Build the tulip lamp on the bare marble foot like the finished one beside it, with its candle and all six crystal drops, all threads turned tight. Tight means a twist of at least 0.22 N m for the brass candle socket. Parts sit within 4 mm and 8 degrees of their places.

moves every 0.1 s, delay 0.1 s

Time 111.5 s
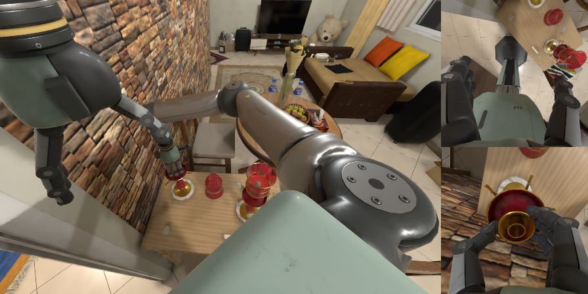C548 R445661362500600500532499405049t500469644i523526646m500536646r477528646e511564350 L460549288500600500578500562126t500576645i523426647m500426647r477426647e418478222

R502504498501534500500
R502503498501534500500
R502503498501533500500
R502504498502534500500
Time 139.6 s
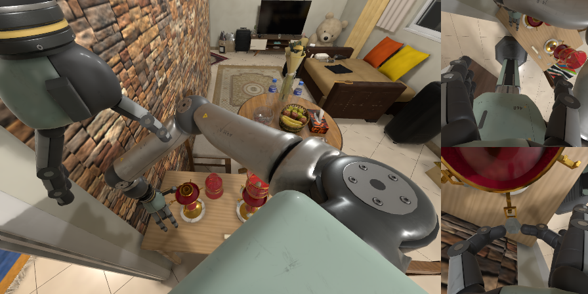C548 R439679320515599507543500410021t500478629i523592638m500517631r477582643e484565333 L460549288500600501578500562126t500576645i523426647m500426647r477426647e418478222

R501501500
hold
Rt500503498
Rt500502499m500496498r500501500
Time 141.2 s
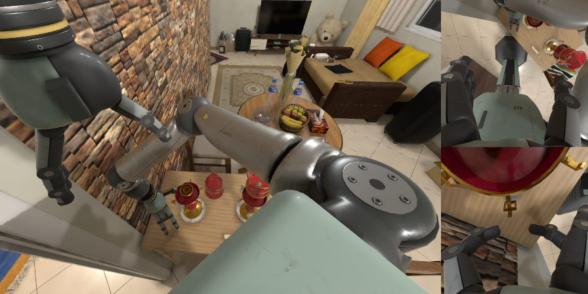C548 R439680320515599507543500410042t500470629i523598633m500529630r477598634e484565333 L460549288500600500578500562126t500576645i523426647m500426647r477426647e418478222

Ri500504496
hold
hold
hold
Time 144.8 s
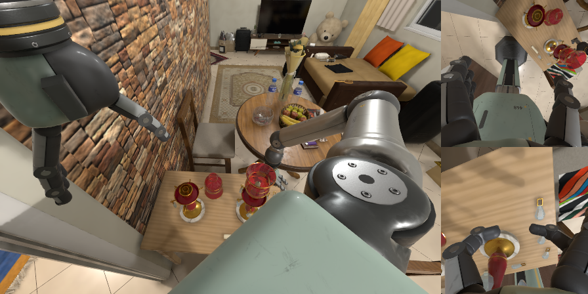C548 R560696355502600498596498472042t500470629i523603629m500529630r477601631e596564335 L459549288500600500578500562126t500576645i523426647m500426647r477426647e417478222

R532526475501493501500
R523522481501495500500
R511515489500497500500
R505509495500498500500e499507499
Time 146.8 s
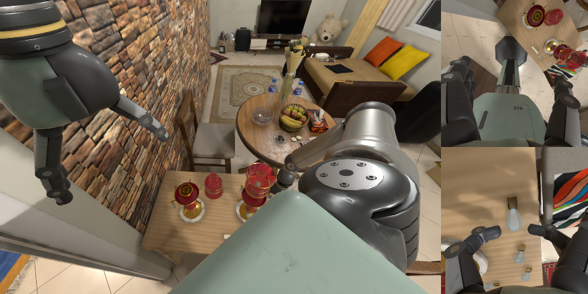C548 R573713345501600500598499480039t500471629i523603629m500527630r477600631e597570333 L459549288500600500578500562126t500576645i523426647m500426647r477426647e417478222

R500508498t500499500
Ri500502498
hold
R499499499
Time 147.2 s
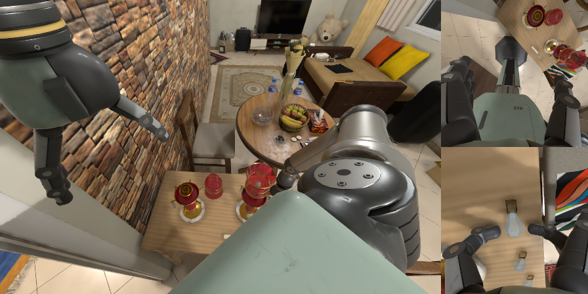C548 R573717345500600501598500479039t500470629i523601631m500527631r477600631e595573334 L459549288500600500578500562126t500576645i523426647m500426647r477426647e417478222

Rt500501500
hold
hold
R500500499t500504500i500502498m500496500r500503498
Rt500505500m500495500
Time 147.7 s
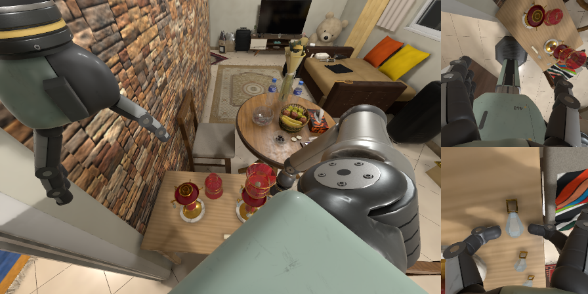C548 R573717345500600501598500479038t500471629i523601631m500527631r477600631e595573334 L459549288500600500578500562126t500576645i523426647m500426647r477426647e417478222

Rm500495500
Rt500503500m500495500
Rt500502500m500495500
Rt500503500m500495500
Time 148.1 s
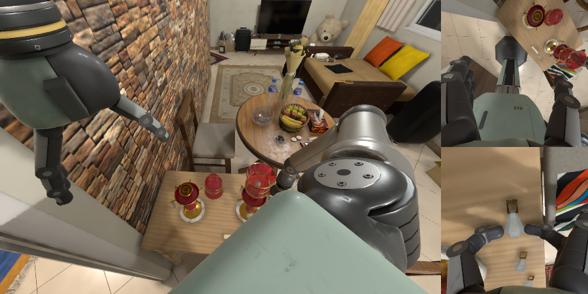C548 R573717345500600501598500479028t500475629i523600631m500521631r477602629e595573334 L459549288500600500578500562126t500576645i523426647m500426647r477426647e417478222

Rt500503500m500495500
Rt500499500i500502498m500498499
Rt500501499i500499500m500496498r500496504
Ri500496503m500495497r500494505
R500500499t500504499i500495504m500494498r500494505
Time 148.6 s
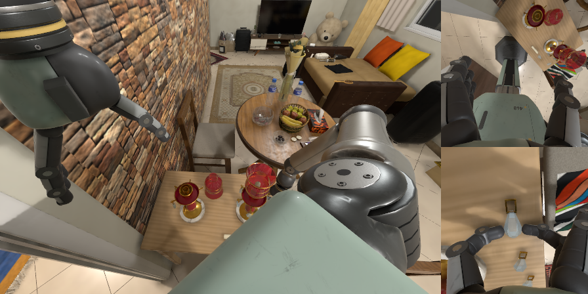C548 R573717345500600501598500479025t500476629i523598633m500518630r477601631e595573334 L459549288500600500578500562126t500576645i523426647m500426647r477426647e417478222

Ri500497502r500494505
Ri500499501r500494505
R500499499r500493505
R500496499i500501499r500497502
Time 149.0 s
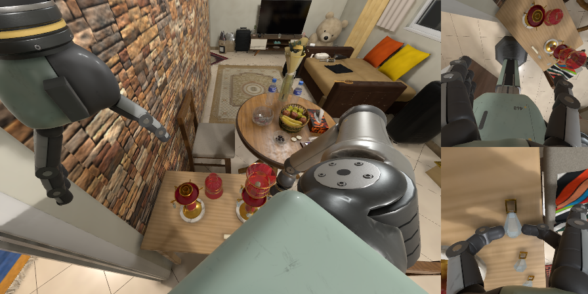C548 R573717345500600501598500479024t500476629i523591639m500518630r477594637e595573334 L459549288500600500578500562126t500576645i523426647m500426647r477426647e417478222

R499492500
R495483504499500499500t500502499i500501499m500497499r500499501
R488473510498500499500i500499500r500499501
R480464518497502499500t500502499r500500499
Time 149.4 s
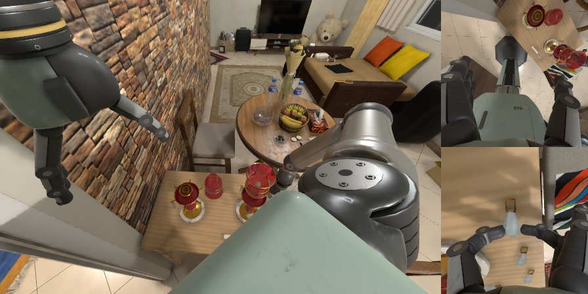C548 R571712347501600500598499479022t500477629i523592638m500517630r477591638e596571334 L459549288500600500578500562126t500576645i523426647m500426647r477426647e417478222

R473458525496504498500t500504499i500497502m500496499r500503498
R467455530494511498500i500496503r500502498
R464453533493521497500t500505498i500495503m500495498
R463453533493532494500i500497502m500494498r500501499
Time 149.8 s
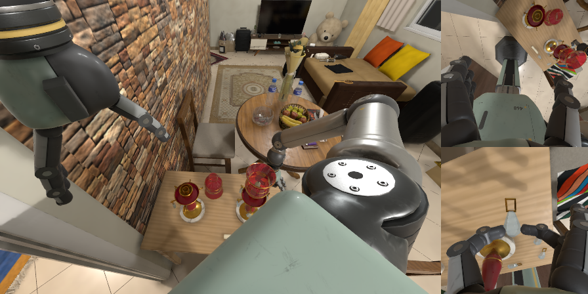C548 R559694358502600492594496467021t500478629i523588640m500517631r477591638e597566334 L459549288500600500578500562126t500576645i523426647m500426647r477426647e417478222

R462453533493540492500r500496503
R460456530494544491500i500498501r500494504
R457461525495545490500t500504498i500499500r500496503
R450469516497546488500e451495525
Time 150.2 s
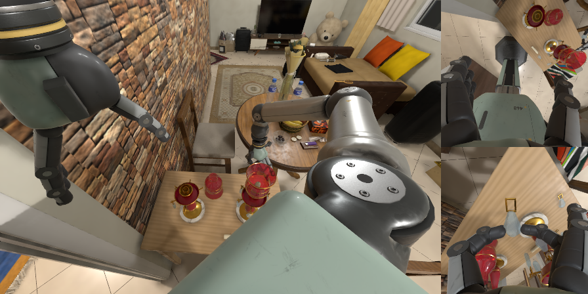C548 R543675372504598480558481421021t500478629i523585642m500517631r477588640e586565342 L460549288500600500578500562126t500576645i523426647m500426647r477426647e417478222

R445477506498545486500i500498501r500501499e444487524
R440483497500545485500r500503498e443488520
R436489489502546485500e444489515
R435494483504547485500r500500499e448497510
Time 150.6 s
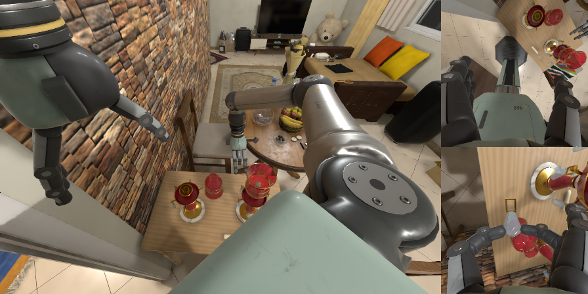C548 R518666374508596472491473404021t500478629i523583643m500516631r477590639e564561352 L460549288500600500578500562126t500576645i523426647m500426647r477426647e417478222

R436496481504547485500r500500499e447499506
R437500480505547485500r500499500e443499503
R435502482506547485500r500495503e438499499
R437504482505546485500r500493504e437505493
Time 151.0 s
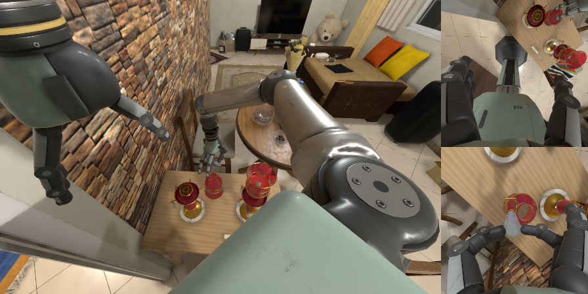C548 R490665367510595472427488433021t500478629i523582643m500516631r477589639e541559355 L460549288500600500578500562126t500576645i523426647m500426647r477426647e418478222

R439506482505545486500e439510489
R451508484504539488500e449512487
R465508488503531490500e458511487
R480506493502521493500e472507489
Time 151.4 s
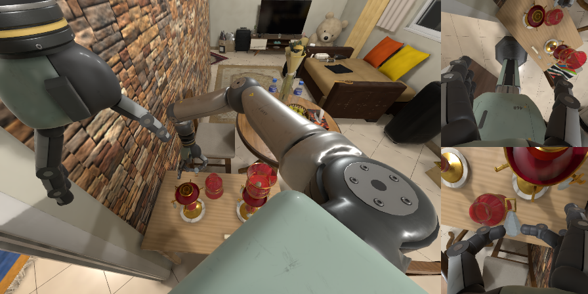C548 R467668361512595470401508488021t500478629i523582643m500516631r477583643e517562351 L460549288500600500578500562126t500576645i523426647m500426647r477426647e418478222

R493505497501511497500
R499502499
hold
hold
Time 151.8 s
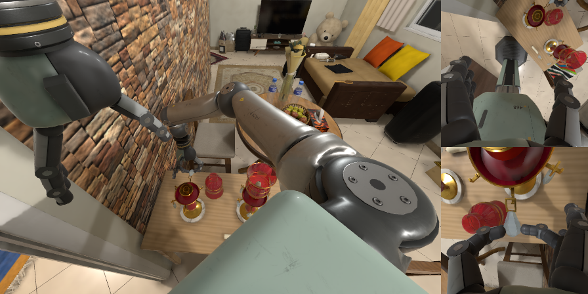C548 R463670360512594469401513502021t500478629i523582643m500516631r477583643e510564349 L460549288500600500578500562126t500576645i523426647m500426647r477426647e418478222

hold
R500502498500499501500
R500506498500498501500
R500509498500497501500
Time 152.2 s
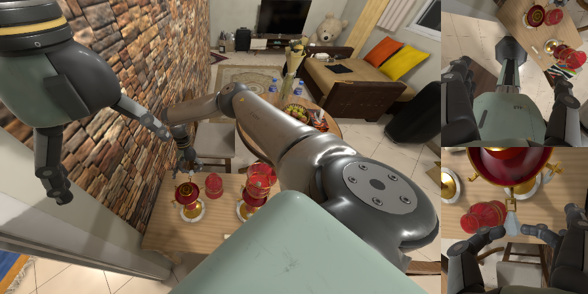C548 R463671360511594469401512501021t500478629i523582643m500516631r477583643e510564349 L460549288500600500578500562126t500576645i523426647m500426647r477426647e418478222

R499511498
R500512497500499501500
R500512496
R500511496
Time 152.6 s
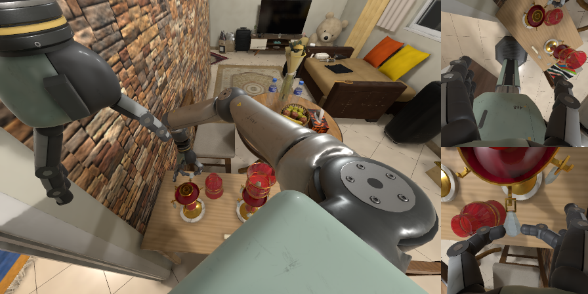C548 R463676360511594469401511499021t500478629i523582643m500516631r477583643e509568348 L460549288500600500578500562126t500576645i523426647m500426647r477426647e418478222

R500509495
Rm500496498
R500500498t500503499i500501499m500495498r500501500
Ri500503498m500496498r500503498
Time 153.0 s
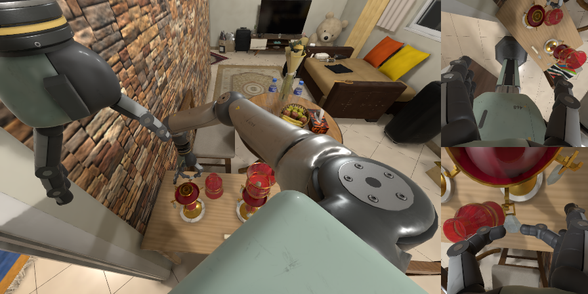C548 R463679359511595469401511499020t500478629i523582643m500516631r477583643e508570347 L460549288500600500578500562126t500576645i523426647m500426647r477426647e418478222

Ri500505497r500505497
Rt500502500i500504498m500497499r500503498
Rt500501500i500499500m500499500r500500501
Rt500499500i500496502m500501500r500497502
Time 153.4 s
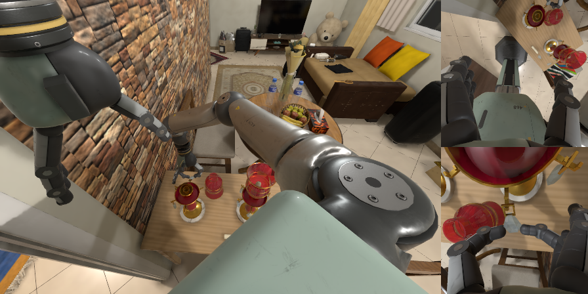C548 R463679359511595469401511499020t500478629i523587641m500516631r477587640e508570347 L460549288500600500578500562126t500576645i523426647m500426647r477426647e418478222

hold
Rt500498500m500501500
Rm500502500
Rt500496500m500504500
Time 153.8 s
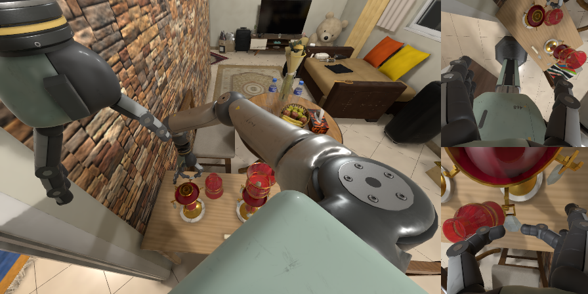C548 R463679359511595469401511499022t500477629i523583643m500517631r477584643e508570347 L460549288500600500578500562126t500576645i523426647m500426647r477426647e418478222

Rt500494500i500509495m500508500r500509495
Rt500491501i500514491m500511500r500513492
Rt500494501i500515490r500514490
Rt500497500i500510492r500509492
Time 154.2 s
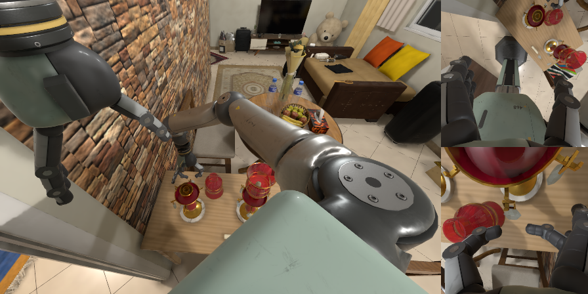C548 R463679359511595469401511499038t500471630i523592637m500526631r477594637e508570347 L460549288500600500578500562126t500576645i523426647m500426647r477426647e418478222

Ri500507495r500506494
Ri500504497r500504496
Ri500503498r500507494
hold
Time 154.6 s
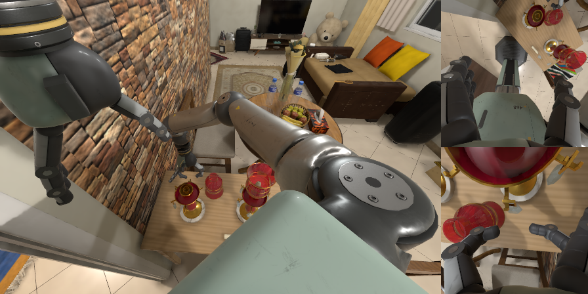C548 R463679359511595469401511499043t500469629i523602630m500529631r477597634e508570347 L460549288500600500578500562126t500576645i523426647m500426647r477426647e418478222

Rr500504496
R501498498
R501492498
R500483499
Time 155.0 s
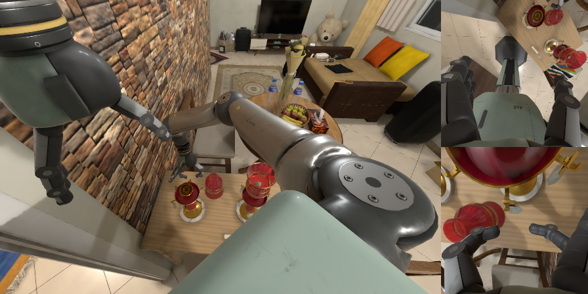C548 R463679359511595469401511499043t500469629i523603629m500529631r477602630e508570347 L460549288500600500578500562126t500576645i523426647m500426647r477426647e418478222

R500469499
R500455499e509470506
R500443499e508458506
R500437499e507451505
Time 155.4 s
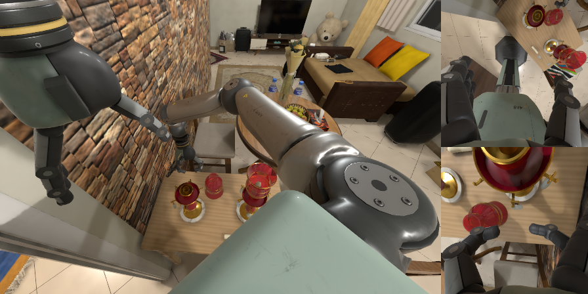C548 R463664359510595469401510499043t500469629i523603629m500529631r477602629e512562350 L460549288500600500578500562126t500576645i523426647m500426647r477426647e418478222

R501440499e505456500
R501450498500500499500e501464497
R500464498e500471496
R499478499e497481496
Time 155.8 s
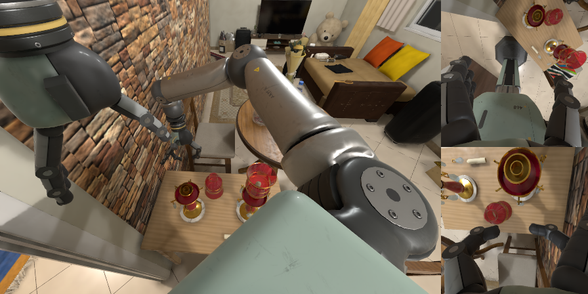C548 R463641358511595470401511499043t500469629i523603629m500529631r477602629e516543351 L460549288500600500578500562126t500576645i523426647m500426647r477426647e418478222

R500490499
R500496498500500500500
hold
hold
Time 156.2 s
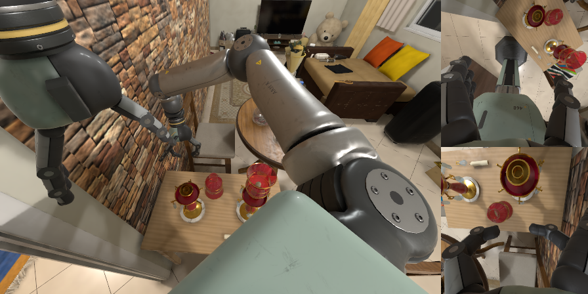C548 R463637358511595469401511499043t500469629i523603629m500529631r477602629e516538350 L460549288500600500578500562126t500576645i523426647m500426647r477426647e418478222

hold
B500501499
B499507491
B497518478
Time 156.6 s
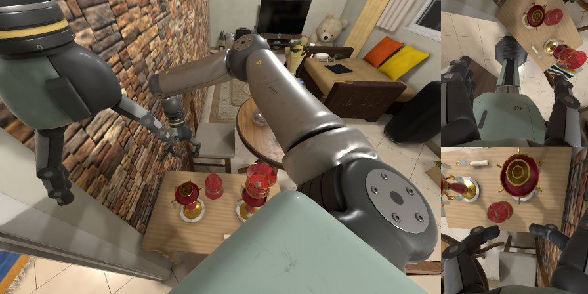C548 R462637358510595469401511499043t500469629i523603629m500529631r477602629e516538350 L460549288500600500578500562126t500576645i523426647m500426647r477426647e418478222

B496531464
B495542452
B495551441
B495556434
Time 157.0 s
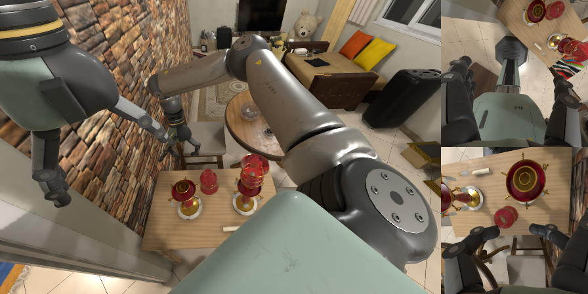C548 R462637357511595469401511499043t500469629i523603629m500529631r477602629e514538351 L459549287500600500578500562126t500576645i523426647m500426647r477426647e418478221

R500500500 B495561427
B495561427
B495560429
B495555434
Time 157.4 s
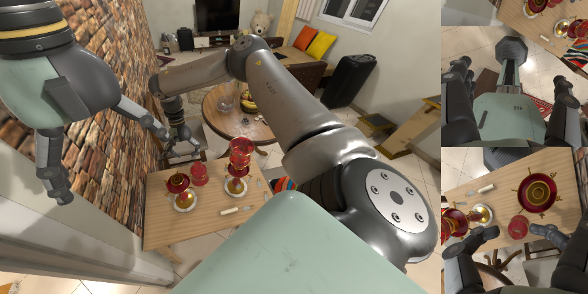C548 R462637359511595469401511499043t500469629i523603629m500529631r477602629e515538353 L460549288500600500578500562126t500576645i523426647m500426647r477426647e420478223

B495549441
B495541451
B496531463
B498519477
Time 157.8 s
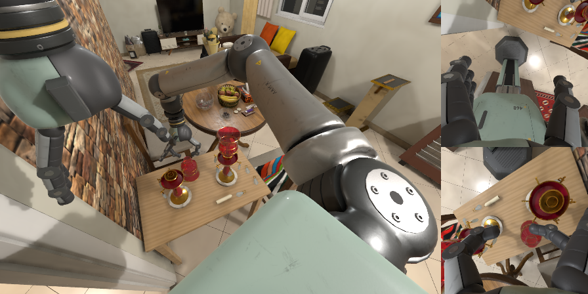C548 R463637359511595469401511499043t500469629i523603629m500529631r477602629e516538352 L460549288500600501578499562126t500576645i523426647m500426647r477426647e420478223

hold
hold
hold
hold
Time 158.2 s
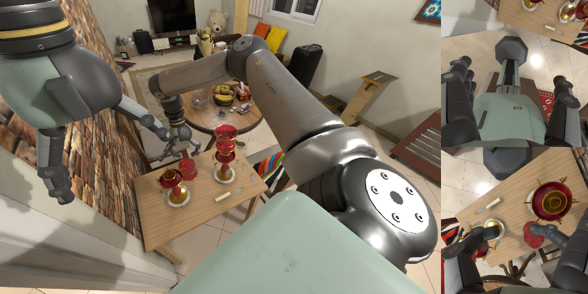C548 R463637359511595469401511499043t500469629i523603629m500529631r477602629e517538350 L460549288500600500578500562126t500576645i523426647m500426647r477426647e418478222

hold
hold
hold
hold
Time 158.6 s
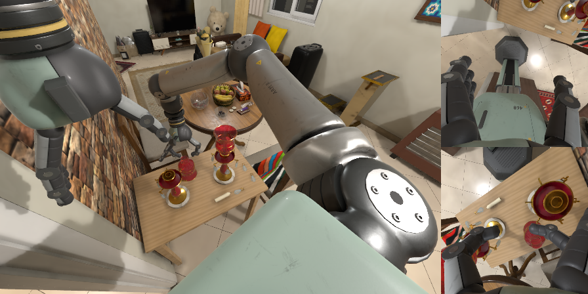C548 R462637358511595469401511499043t500469629i523603629m500529631r477602629e516538350 L460549288500600501578500562126t500576645i523426647m500426647r477426647e418478222

hold
hold
hold
R505501496500496502500
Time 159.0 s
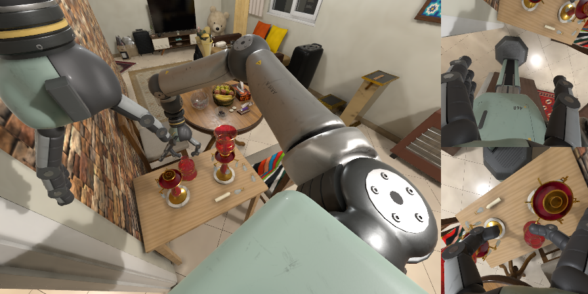C548 R463637358511595469401511499043t500469629i523603629m500529631r477602629e516538350 L460549288500600500578500562126t500576645i523426647m500426647r477426647e418478222

R512504492500490504500
R524510488500480506500
R536517484499470509500
R546522479498463512500
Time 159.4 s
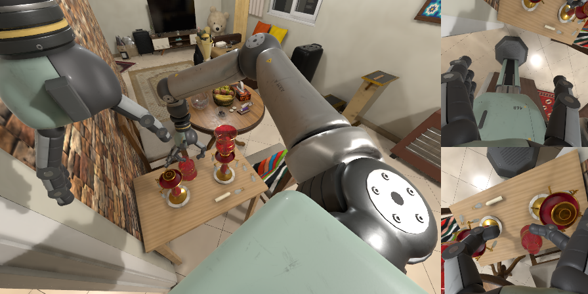C548 R470641355510595471403504477043t500469629i523603629m500529631r477602629e523538352 L460549288500600500578500562126t500576645i523426647m500426647r477426647e418478222

R553526476497456513500e549512507
R554527476496454513500e550521505
R555529478496453513500e553527502
R553530484497453512500e547526498
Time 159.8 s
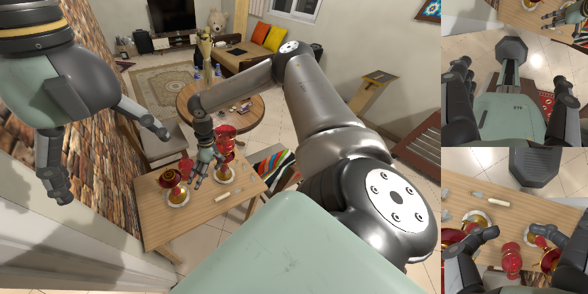C548 R492652345509596474437485424043t500469629i523603629m500529631r477602629e544542355 L460549288500600500578500562126t500576645i523426647m500426647r477426647e418478222

R554533488497452512500e546527494
R551536494498453512500e545528491
R550539499499454512500e544529487
R550541501500454511500e544529483
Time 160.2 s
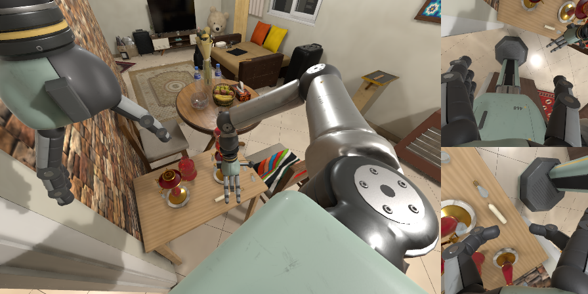C548 R515668341508597477506477403043t500469629i523603629m500529631r477602629e565554352 L460549288500600500578500562126t500576645i523426647m500426647r477426647e417478222

R547539505502455511500
R543538513503454510500e528515485
R536536523504454509500
R528533536505455508500
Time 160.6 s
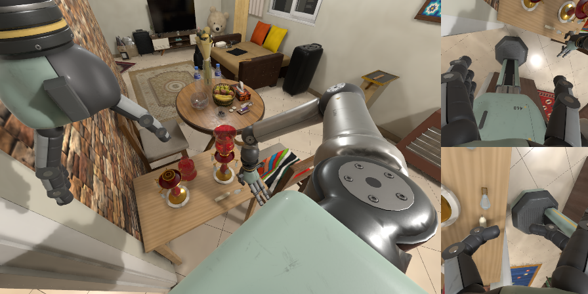C548 R534686346505599485568486428043t500469629i523603629m500529631r477602629e581563345 L460549288500600500578500562126t500576645i523426647m500426647r477426647e417478222

R523530546506455507500e501510498
R519529548505457506500e494513501
R517528545505462504500
R512525537505471503500
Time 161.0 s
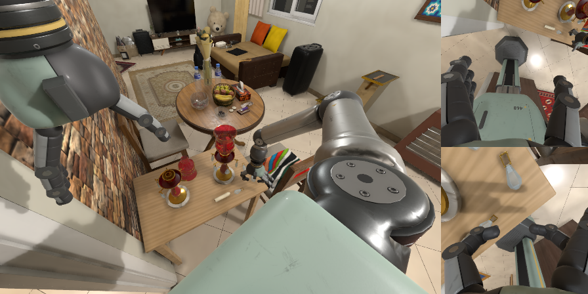C548 R544700366501600495599498484043t500469629i523603629m500529631r477602629e583568344 L460549288500600500578500562126t500576645i523426647m500426647r477426647e417478222

R508522526503480502500e488517502
R504516513502489501500e491515501
R501509503501496500500
R499503500
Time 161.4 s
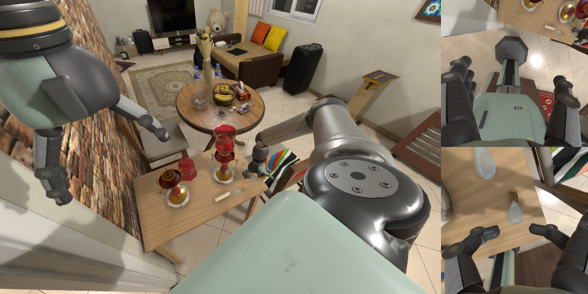C548 R548709376500600500599500510043t500469629i523603629m500529631r477602629e578574345 L460549288500600500578500562126t500576645i523426647m500426647r477426647e417478222

hold
hold
hold
R501503499t500502499m500498499
R502508499500499500500t500504499i500498501m500494498r500498502
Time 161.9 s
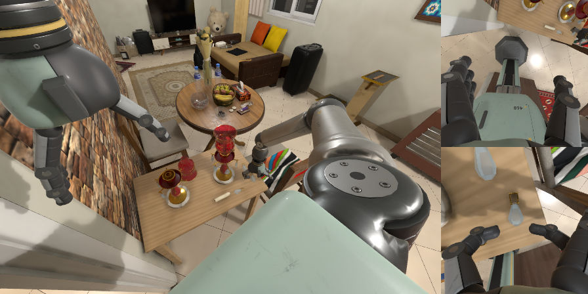C548 R548709377500600500599500510043t500469629i523603629m500529631r477602629e577575345 L460549288500600500578500562126t500576645i523426647m500426647r477426647e417478222

R502513499t500502499i500499500m500498499r500501500
R501515500t500501500i500501499m500500501
R501512499m500502501
R500506499
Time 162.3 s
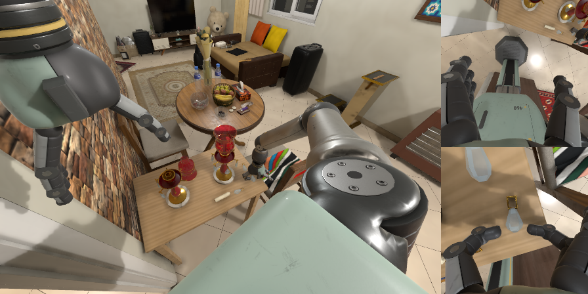C548 R549715377500600500599500511037t500471628i523601630m500526630r477603629e574579345 L460549288500600500578500562126t500576645i523426647m500426647r477426647e417478222

R500502499
hold
hold
hold
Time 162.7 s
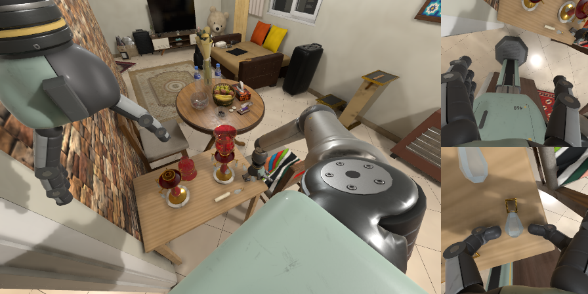C548 R549717377500600500599500511038t500471629i523603629m500527631r477603629e573580345 L460549288500600500578500562126t500576645i523426647m500426647r477426647e417478222

R500500499t500502500m500498500
Rt500505500m500495500
R500500499
Rm500495500
Rt500503500m500495500
Rm500495500
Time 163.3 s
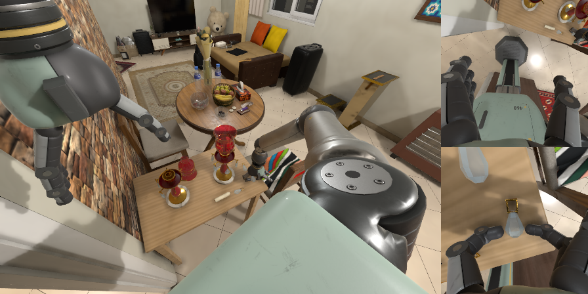C548 R549717377500600500599500511030t500475629i523603629m500523630r477603629e573580346 L460549288500600500578500562126t500576645i523426647m500426647r477426647e417478222

Rt500503500m500495500
Rt500499500m500499500
Rt500500499i500497503m500497498r500497502
Rt500501499i500494505m500496498r500494505
Rt500503499i500494505m500495498r500494505
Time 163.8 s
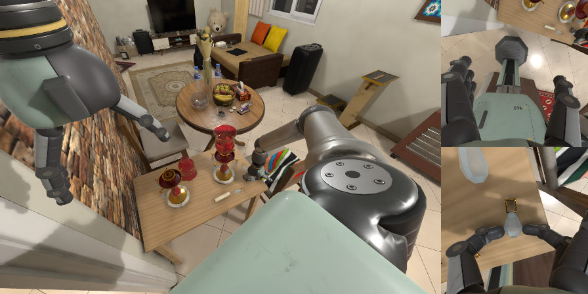C548 R549717377500600500599500511025t500476628i523603629m500519630r477602630e573580346 L460549288500600500578500562126t500576645i523426647m500426647r477426647e417478222

Rt500502500i500494505m500497500r500494505
Rt500503500i500494505r500494505
R500499499i500494504m500496499r500493505
R500497499t500504499i500497502m500495498
